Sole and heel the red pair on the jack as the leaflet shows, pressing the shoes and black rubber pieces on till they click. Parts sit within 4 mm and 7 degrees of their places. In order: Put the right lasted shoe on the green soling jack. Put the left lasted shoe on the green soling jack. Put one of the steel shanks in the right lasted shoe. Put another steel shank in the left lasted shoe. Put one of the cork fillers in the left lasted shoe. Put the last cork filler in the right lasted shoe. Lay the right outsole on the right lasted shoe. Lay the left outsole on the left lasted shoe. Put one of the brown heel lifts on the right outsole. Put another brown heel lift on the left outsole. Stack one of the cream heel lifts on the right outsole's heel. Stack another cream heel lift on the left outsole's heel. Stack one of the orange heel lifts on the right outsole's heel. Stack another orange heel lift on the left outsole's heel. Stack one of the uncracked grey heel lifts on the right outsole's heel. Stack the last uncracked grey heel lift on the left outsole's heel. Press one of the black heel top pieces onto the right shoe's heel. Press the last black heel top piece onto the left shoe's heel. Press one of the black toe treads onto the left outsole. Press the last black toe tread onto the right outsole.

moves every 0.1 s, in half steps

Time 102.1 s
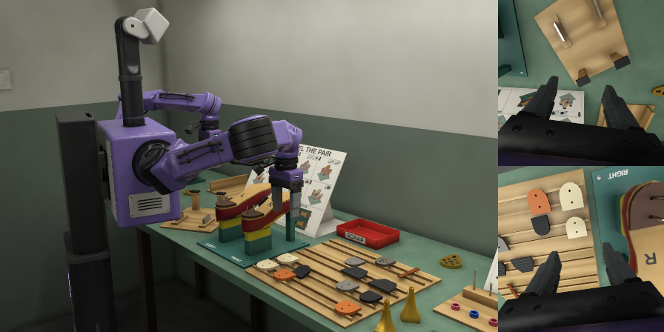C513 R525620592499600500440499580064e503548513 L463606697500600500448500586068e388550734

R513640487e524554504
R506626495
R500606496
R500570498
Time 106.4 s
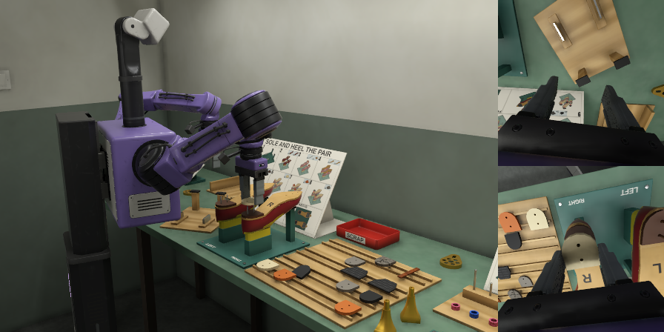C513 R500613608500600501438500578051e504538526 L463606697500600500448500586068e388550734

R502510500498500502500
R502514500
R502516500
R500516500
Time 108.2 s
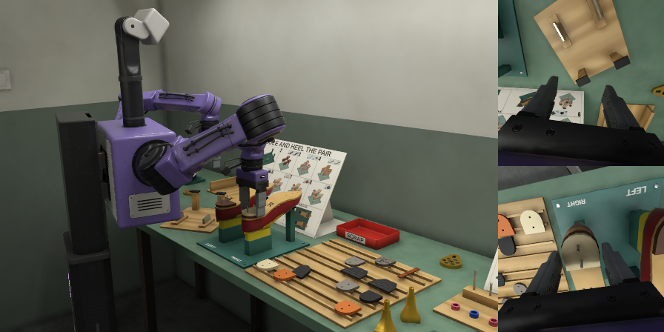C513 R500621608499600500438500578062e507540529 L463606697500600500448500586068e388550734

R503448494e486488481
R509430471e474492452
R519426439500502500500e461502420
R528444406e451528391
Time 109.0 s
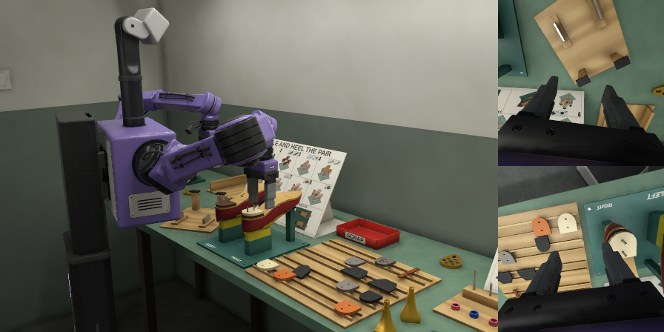C513 R508611587500600501439499580062e495549503 L463606697500600500448500586068e388550734

R517610443498502500500
R509632471
R503638486
R501624494e519532510
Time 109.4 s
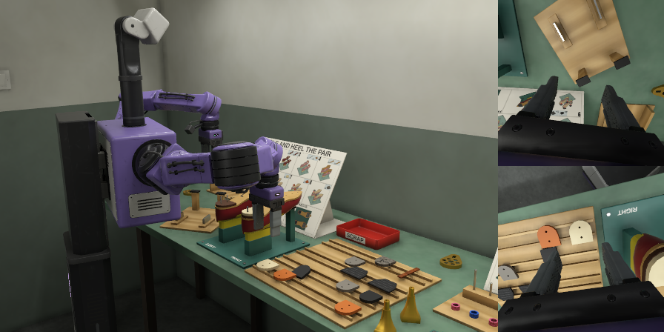C513 R510629580499600500440499580062e494560498 L463606697500600500448500586068e388550734

R498604496
R498568498
hold
hold
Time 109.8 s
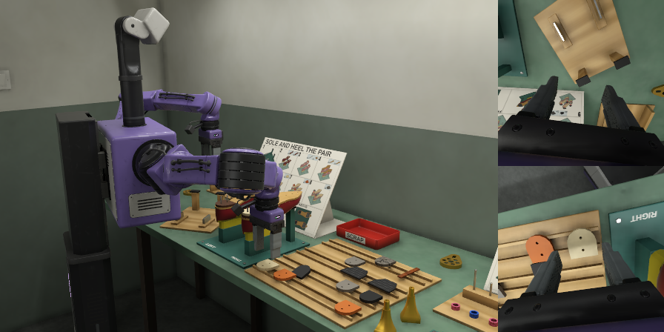C513 R510642579500600500440500580062e496563500 L464606697500600500448500586068e388550734

hold
hold
R500472500
R500446500500498500504
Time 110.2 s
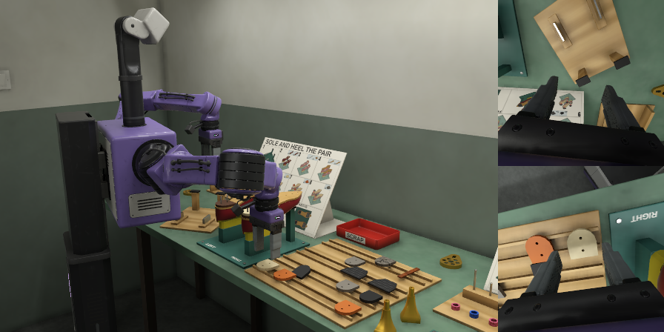C513 R510641579500600500440500580062e496563500 L464606697500600500448500586068e388550734

R500426500500484500500
R498428500500466500500
R498448500500442500500
R498472500500424500500
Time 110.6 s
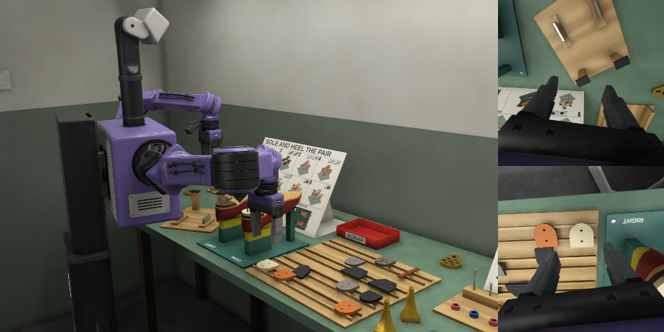C513 R510630579500600500426500567066e493561498 L463606697500600500448500586068e388550734

R498490500498414500500
R498498500498408500500
R498498500498406500500e502510498
R498500500500406500500
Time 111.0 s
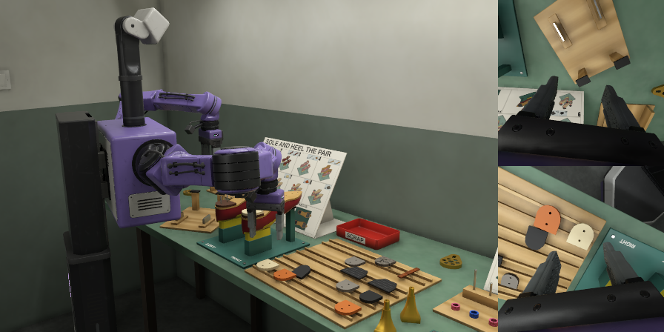C513 R509630579500600500403500524066e493561498 L463606697500600500448500586068e388550734

R498500500500406500500
R500500500500406500500
R500500500500406500500
R498504500500408500500
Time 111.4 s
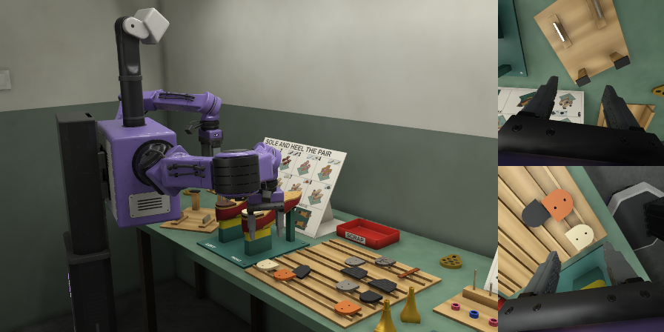C513 R509630579500600500404500473066e493563498 L463606697500600500448500586068e388550734

R498522500500418500500
R498542500500432500500
R498566500500456500500
R500576500
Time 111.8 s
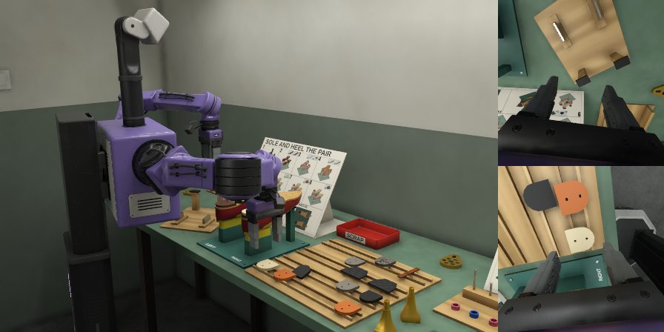C513 R509636579500600500419500442066e494564498 L463606697500600500448500586068e388550734

R500560500
R500534500
hold
R498504500500500500500
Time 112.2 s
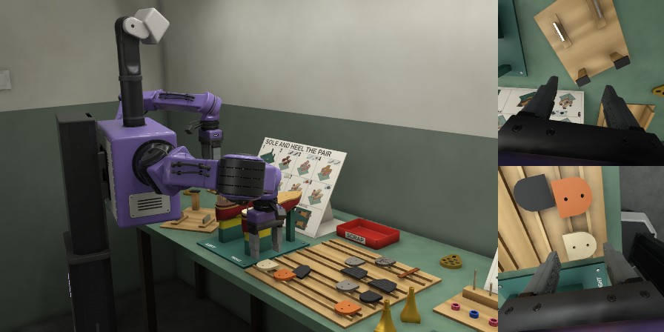C513 R509642579500600500420500440066e496565499 L463606697500600500448500586068e388550734

hold
R500500500
R500494500
R500470500
R500444500500502500497
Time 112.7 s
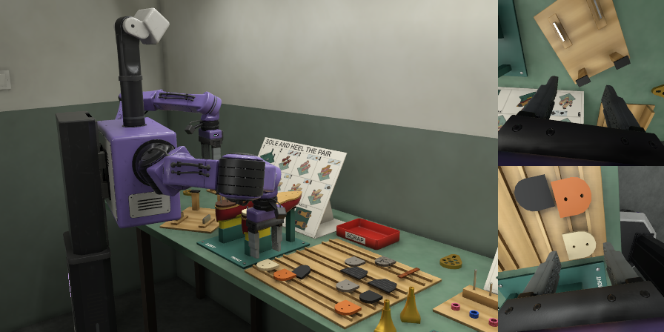C513 R509640579500600500420500440066e496565499 L464606697500600500448500586068e388550734

R502428502500516500500
R502430502500534500500e491490493
R502450502500558500500
R502472502500574500500
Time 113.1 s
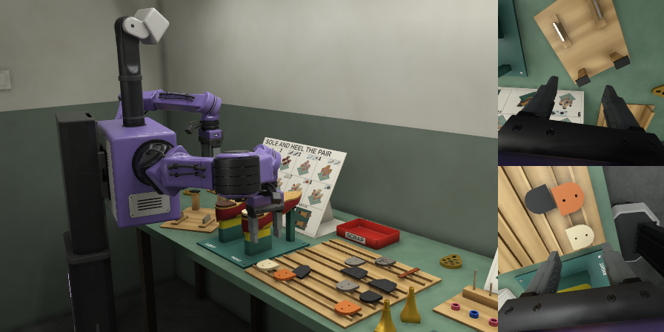C513 R509630579500600500410500457063e494563498 L463606697500600500448500586068e388550734

R504488500500586500500
R502496500500592500500
R504498502500594500500
R504500502500594500500
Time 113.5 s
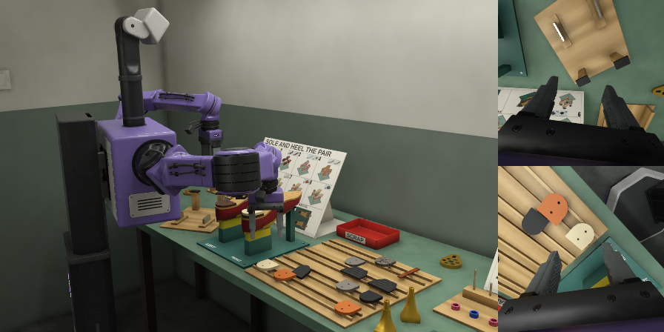C513 R510630580500600500400500504063e494562498 L463606697500600500448500586068e388550734

R504500502500594500500
R504500502500594500500
R502500502500594500500e502496502
R502504502502592500500
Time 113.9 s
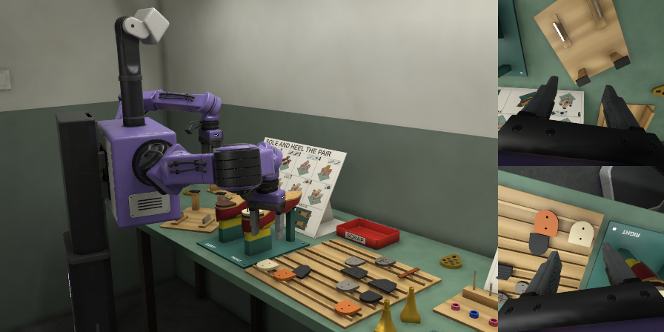C513 R510630580500600500415500553063e494560499 L463606697500600500448500586068e388550734

R502522502502582500500
R502544500502568500500
R502566500500544500500
R502576500
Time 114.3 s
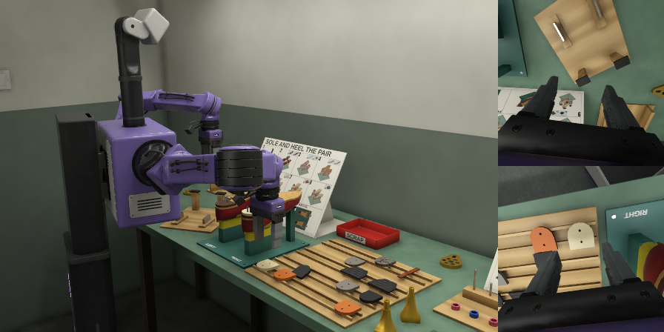C513 R511636580500600500438500579063e495561500 L463606697500600500448500586068e388550734

R500560500
hold
hold
hold
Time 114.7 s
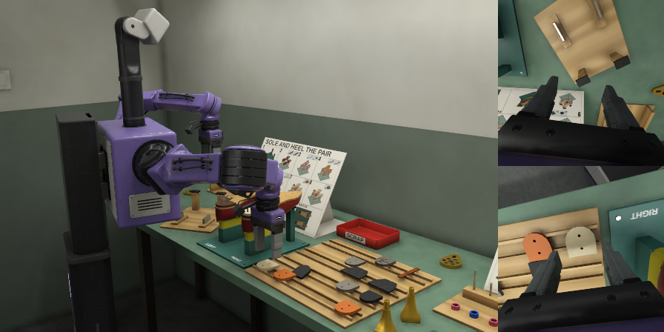C513 R511642580500600500440500580063e497561501 L463606697500600500448500586068e388550734

hold
hold
R500472500
R500444500500498500503
R500426500500484500500
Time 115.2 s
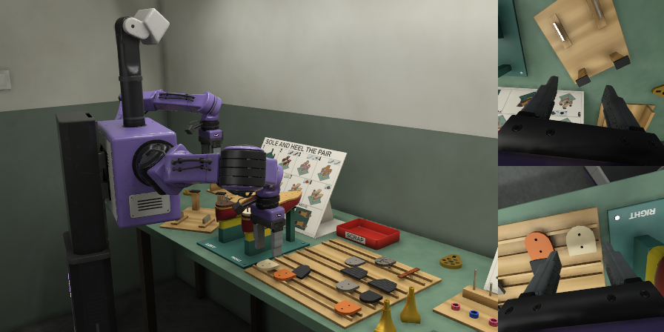C513 R511639580500600500440500580066e496561501 L464606697500600500448500586068e388550734

R498428500500466500500
R498450498500442500500e489500491
R496472498500426500500e493506493
R498488498498414500500e499510494
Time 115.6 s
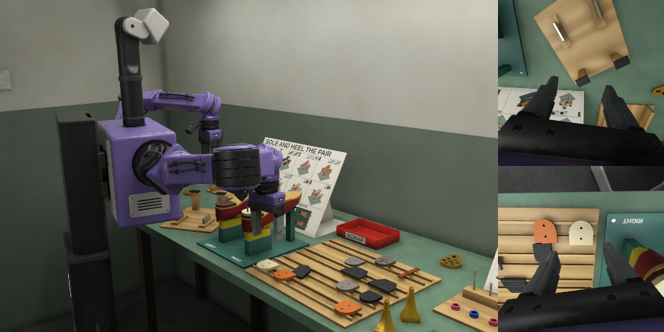C513 R510630580500600501422500563066e494560499 L463606697500600500448500586068e388550734

R496496498498408500500
R496498498498406500500
R496500498500406500500
R496500498500406502500
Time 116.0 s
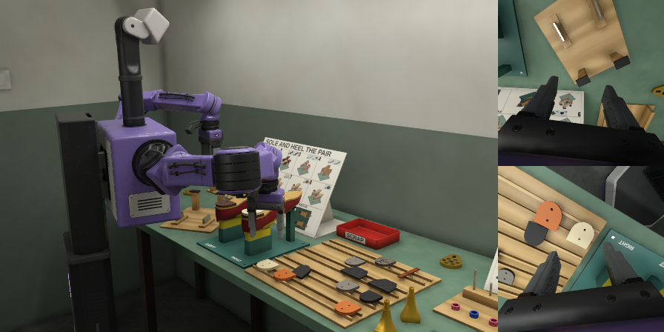C513 R510629580500600500402500517066e494562498 L463606697500600500448500586068e388550734

R498500498500406500500
R498500498500406500500
R498506498500408500500
R496522498500418500500
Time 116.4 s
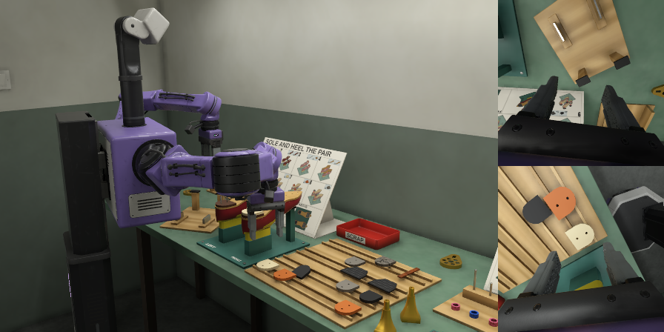C513 R509630579500600500405500467066e494563498 L463606697500600500448500586068e388550734

R496544498500432500500
R498564498500456500500
R500574498e513520509
R500558500
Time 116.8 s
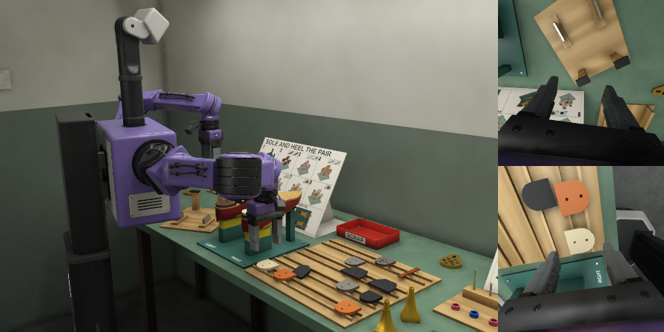C513 R509638579500600500419500441066e495565498 L463606697500600500448500586068e388550734

hold
R498514500
hold
R498502500500500500500
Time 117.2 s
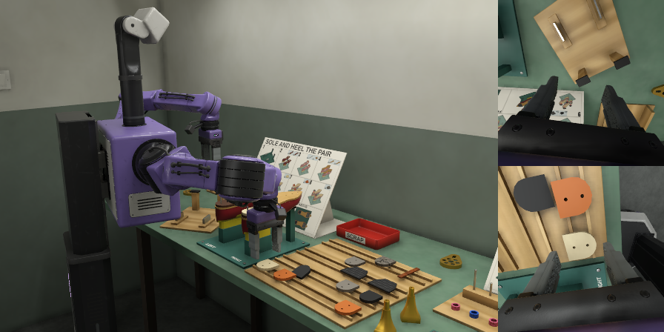C513 R509642579500600500420500440066e496566499 L463606697500600500448500586068e388550734

R500500500
R500502500
R502514500
R502528500
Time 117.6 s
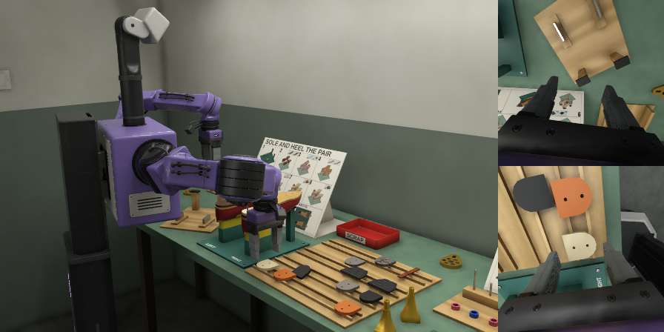C513 R509643579500600500420500440066e496566499 L463606697500600500448500586068e388550734

R500536500
R500536500
R500532500
R500530500
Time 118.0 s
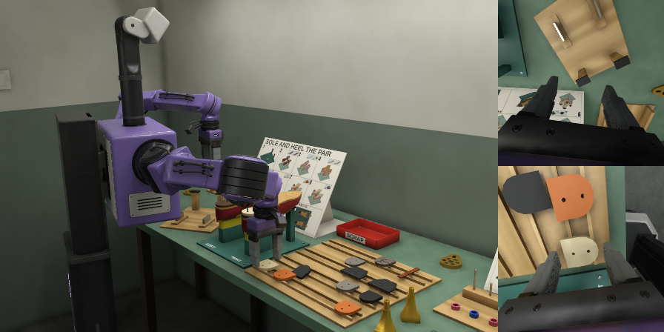C513 R509648579500600500420499440066e497567500 L464606697500600500448500586068e388550734

R500520500
R500512500
hold
hold
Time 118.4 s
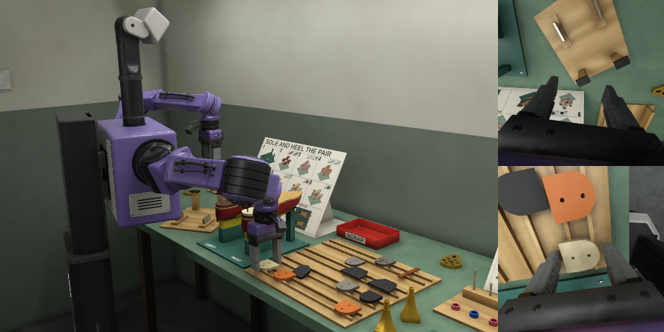C513 R509651579500600500420500440066e498567501 L463606697500600500448500586068e388550734

hold
R500500500500500500485
hold
hold
hold
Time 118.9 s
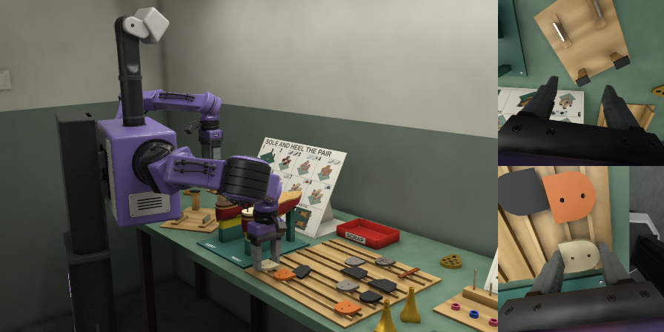C513 R509651579500600500420500440054e498567501 L463606697500600500448500586068e388550734

R500486500
R500462500500500500496
R500430500
R498398500
